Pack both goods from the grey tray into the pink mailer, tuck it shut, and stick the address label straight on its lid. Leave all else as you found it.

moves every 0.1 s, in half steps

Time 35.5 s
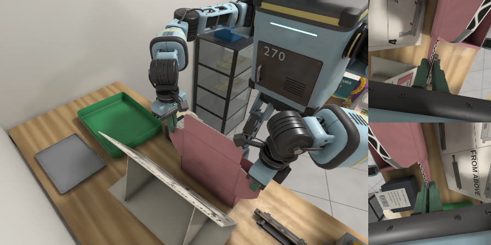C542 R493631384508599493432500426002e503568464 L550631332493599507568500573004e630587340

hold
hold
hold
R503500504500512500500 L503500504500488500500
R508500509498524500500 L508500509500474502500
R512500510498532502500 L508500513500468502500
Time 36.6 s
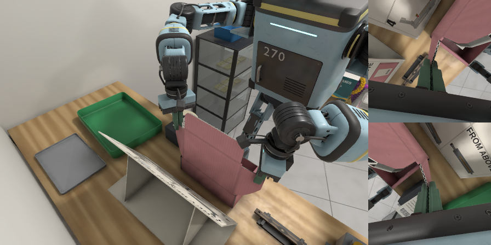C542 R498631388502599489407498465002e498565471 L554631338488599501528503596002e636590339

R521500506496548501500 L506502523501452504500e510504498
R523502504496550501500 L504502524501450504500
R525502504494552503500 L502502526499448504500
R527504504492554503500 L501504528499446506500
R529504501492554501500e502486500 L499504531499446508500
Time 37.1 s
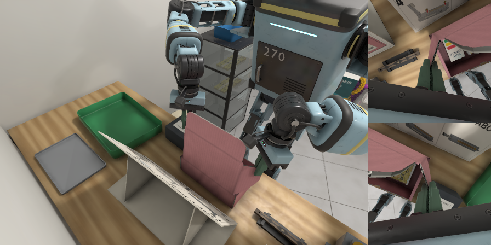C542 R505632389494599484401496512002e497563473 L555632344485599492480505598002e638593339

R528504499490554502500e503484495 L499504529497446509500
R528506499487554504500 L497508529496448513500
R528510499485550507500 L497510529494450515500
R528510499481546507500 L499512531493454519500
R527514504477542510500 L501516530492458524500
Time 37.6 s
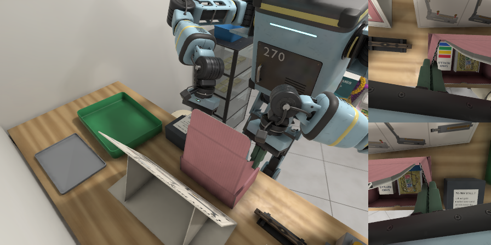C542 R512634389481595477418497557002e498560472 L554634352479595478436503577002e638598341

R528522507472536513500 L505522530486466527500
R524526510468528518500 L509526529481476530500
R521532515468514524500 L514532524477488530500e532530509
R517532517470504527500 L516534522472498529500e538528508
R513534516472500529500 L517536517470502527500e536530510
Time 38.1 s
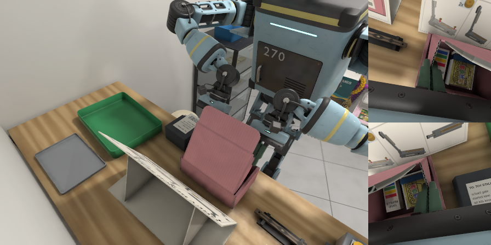C542 R519641393459580456430503571002e497565473 L557641358460580455423498564002e644607344

R510534512472500529500 L515538516472502525500
R508534511476500526500 L512536512473504523500
R507530507478500524500e513544480 L510532510475504520500
R505528505479500522500e515540479 L508530509479502520500
R503524504483500519500 L507526507483502517500
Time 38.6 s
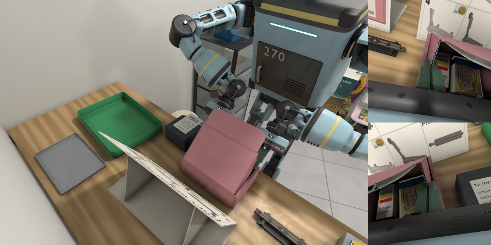C542 R522650396444556439428504569002e500578469 L559650361445556438424497565002e651616348

R500514502490502512500 L505516505490504510500
R498506500 L501508504496504503500
hold
R496500499502502502500
hold
L500502502500502500516
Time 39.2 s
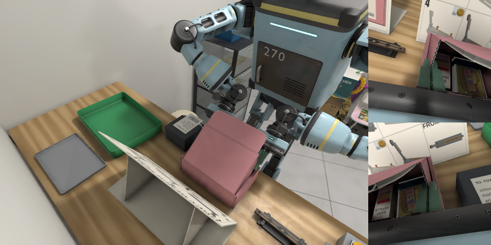C542 R522652396442550436427504569002e501581468 L560651361442550435425497566002e652617349

hold
hold
hold
L500500500500500500512
L508492509
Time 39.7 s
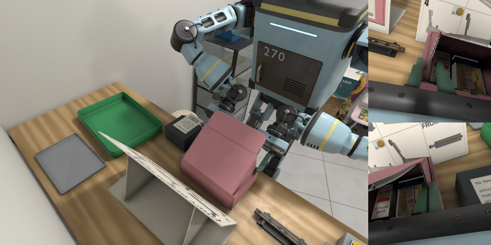C542 R522652396441551437428503569002e501581468 L560652362442550436425497566030e652617349

L519484519500500500506
L534476523
L545474517e525488492
L557484480e557468480
L560494437500504498500e591446472
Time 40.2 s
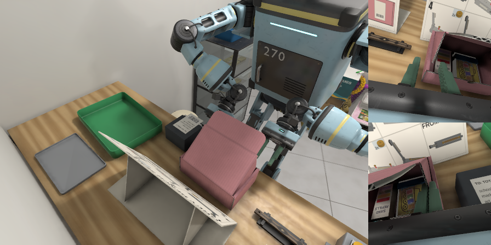C542 R521652396442551437428503569002e501581468 L570646364442550436425497566036e659615347

L542498412501516492500e600422469
L512494405500528486500e584410471
L475490413499540480500
L449492429500546478500
L434494444500548478500
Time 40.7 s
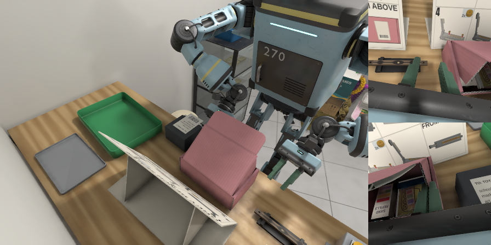C542 R522652396441551437428503569002e501581468 L570645341434558453447507584036e677595340

L428496456500550476500
L422498469500550476500e437456478
L419502477500548476500e421454479
L423508487500548478500e412456485
L426512496500548478490
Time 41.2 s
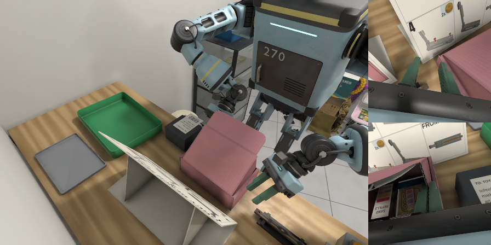C542 R522652396441551437428503569002e501581468 L549646333434573484492514599036e659583335

L428516508498548476500
L431522522498548476479
L435528535498548476500
L437532545500550476492
L436536554500550476500
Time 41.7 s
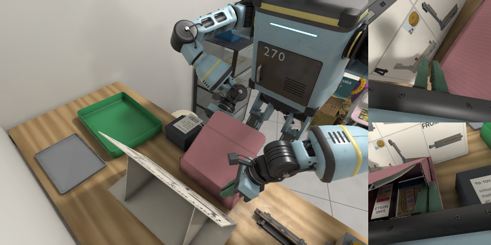C542 R522652396441551437428503569002e501581468 L530652339451587510539512591004e631582339

R500500500498500500518 L437540557498548478495
L440544563499538482500
L446546566498526488500
L463538555499512494500
L478526536e468508528
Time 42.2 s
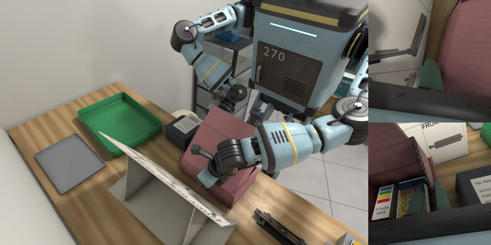C542 R521652396441550437428503569020e501581468 L516662356469592522566504575000e606590354

R510492509 L491514516498500500500
R521482519 L497506505
R542464529506498497500e499480496 L500504500
R561446538511498492500e501464492
R575428536518496487500e504454487
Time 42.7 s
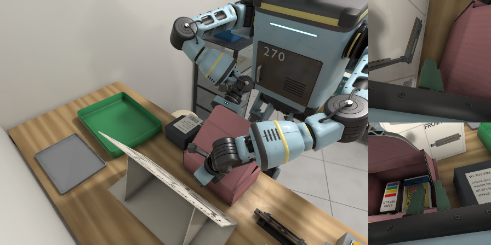C542 R530644402443554438427502569020e501577467 L514664358470593522567504574000e604590356

R582418527522496484511e509448480
R575414499522496486500e519446470
R563410467516496489524e528444463
R544418440509498492500e530452462
R528432426504500497506e530462462
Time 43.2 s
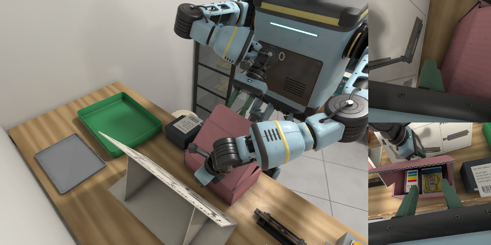C542 R548622399452569446425500566045e506563460 L514664358469593522566505575000e604590356

R516450436502500500500
R509468458
R503484479
hold
R500500500
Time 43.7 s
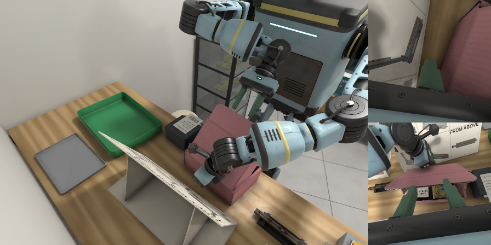C542 R550614389452570446425500566050e510559455 L514664358469593522566505575000e605590356

hold
hold
R502500498500504498500 L503500504502502498500
R503500495502508498500 L506500509505506495500
R505502491502514498500 L509502517510510490500
R504504487502516498500 L512502522514514485500
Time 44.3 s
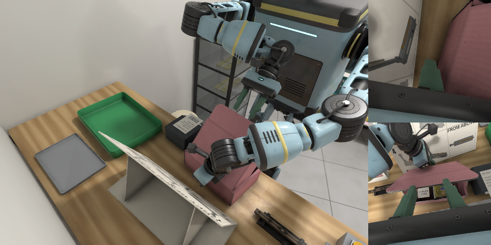C542 R550614388450570450429500571050e512560453 L516664360474593527569499572000e603591357

R500508488502512498500 L510500521512514488500
R494512491502506500500 L507500515507510493500
R502522502 L504500510504504497500
R514532512
R515540514e507518493 L500502500
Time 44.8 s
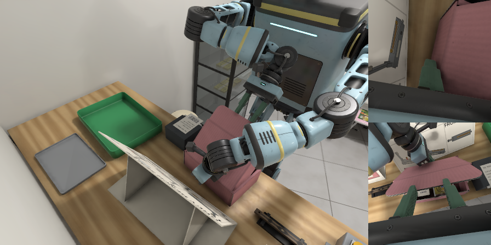C542 R553619388448571453433500575050e514563450 L517664363482592534574490566000e600592361

R510544510e507518493
R505546505e505522493
R498550500e503526493
R491550495
R488548490
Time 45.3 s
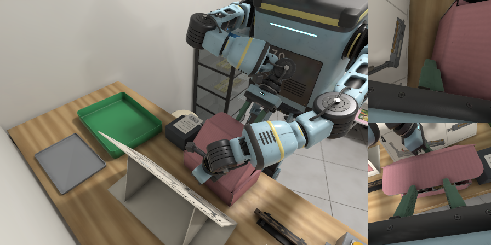C542 R555628390448572453433500575050e516569448 L517664363481592534574490566000e599592361

R486544490
R484540487
R479540483
R477534482
R482522487
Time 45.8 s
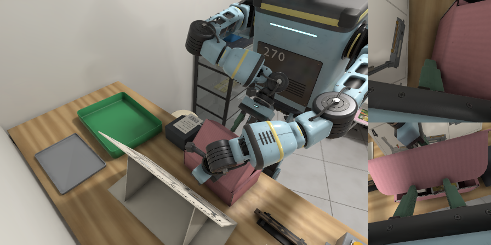C542 R551640386448572454433500574051e516575448 L517664363482592534574490566000e599592361

R489508494
hold
hold
hold
R491508495e500498500 L500504502497500505500
R488516492500502500500e500502500 L498504500493500507500
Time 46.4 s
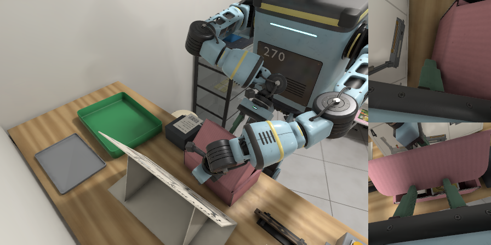C542 R550641386448572454433500574051e516576449 L517664363482592534575491566000e600592361

R486520490498502502500e502508500 L496504499488500514500
R488524492495500505500 L495504497483498519500
R493526495490500512500 L495502497480498524500
R498530500487502516500 L493502497478498526500
R500530502485502519500 L495500497480500526500
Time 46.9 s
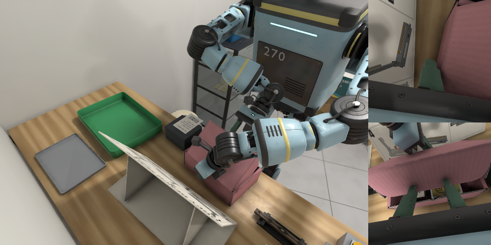C542 R549647385443565449433500575050e518580447 L516663362467592520574512566000e607589353

R500530502485500517500 L495498497482500523500
R500528502490500510500 L495500497482498523500e523482480
R500526502 L495498497482498523500
R500516500 L498500498483500521500
R498508500 L500502500487500518500
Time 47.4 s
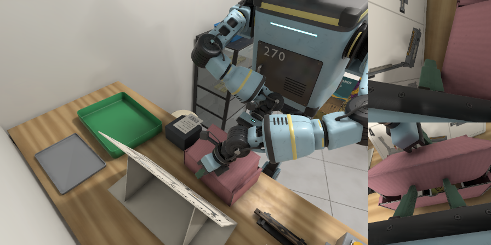C542 R550654386439556445433500575050e522586445 L514661361450587505570537561000e613585348

R500500502e503494495 L500502498489500516500
R503498504 L500502500490500514500
R500496502
hold
hold
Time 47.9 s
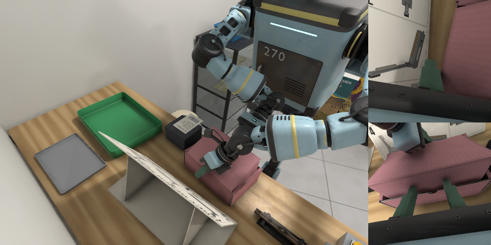C542 R551654387439557445433500574050e523586445 L514661361444583499567546558000e614585347

hold
R505490505502502500500
R512478512505502495500
R509450507512500486500
R495428497519500479500e463444521
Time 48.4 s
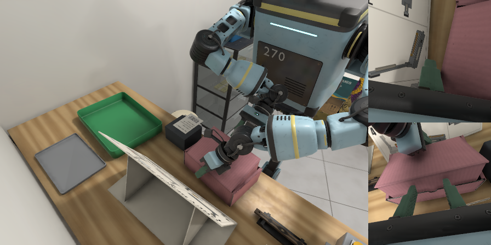C542 R553646388443564449434500575050e521583446 L514661361444583500567546558000e615585347

R472440476522500476500e460446527
R455472461520500476500e466468526
R461508464515500481500
R478534479509500490500 L502504500
R497548496503500495500 L500494498504498497500e496488501
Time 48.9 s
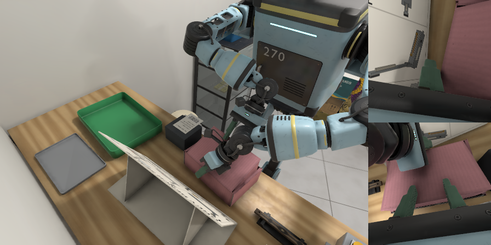C542 R545645381453579459434500575050e514577451 L514661361444583500567545559000e615585347

R507552507 L500482498509498492500e492478501
R510550509 L497460496515500483500
R505544505 L500450498522500476500
R502536502 L498452500521500478500
R502530502 L500470502516500485500
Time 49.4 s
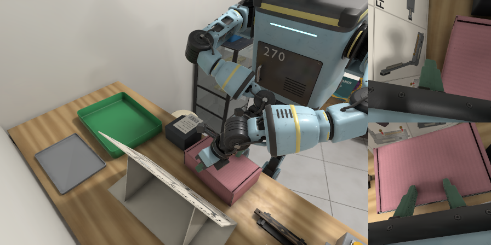C542 R546655383454579459434500575050e515584451 L514651360458590512572525564000e611579348

R502518502 L500486500509500492500
hold
hold
hold
R500490502502498500500e498486498 L514490500502498498500
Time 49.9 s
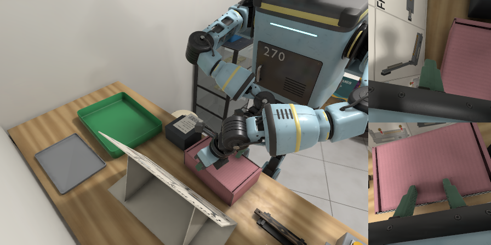C542 R547657383454578459434500575051e516586451 L514650361461591516573520565000e610579349

R499472504504494499500e490472504 L532480499503494495500
R485450509504480501500e469454521 L562460494507488491500
R472446517508464501500e451442543 L588448493512484486514
R464460524510452500500e441444561 L600446491513480484500
R458478527513446502500e443450571 L598448491513480484524
